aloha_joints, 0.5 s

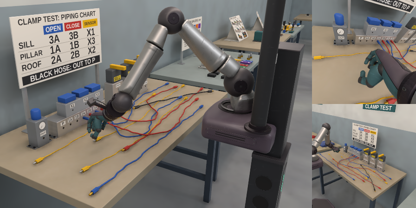R joints -23 50 22 99 79 -45 -18, 563 302 71, 27 30 -92, 83 -56 6, 13, tips 17 27 106, 18 67 107, 6 43 75, -10 40 66, -21 39 60. Torso joints 742. Base. Camera -234 1180 671, 46 -81 -37, -87 -50 2
[-0.409, 0.878, 0.382, 1.727, 1.372, -0.780, -0.321, 0.13, 0.017, 0.027, 0.106, 0.018, 0.067, 0.107, 0.006, 0.043, 0.075, -0.010, 0.040, 0.066, -0.021, 0.039, 0.060, 0.742, 0.000, 0.000, 0.000]

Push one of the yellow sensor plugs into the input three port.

[-0.407, 0.866, 0.429, 1.785, 1.098, -0.569, -0.330, 0.13, 0.017, 0.027, 0.106, 0.017, 0.066, 0.107, 0.006, 0.044, 0.076, -0.010, 0.040, 0.066, -0.021, 0.039, 0.060, 0.742, 0.000, 0.000, 0.000]
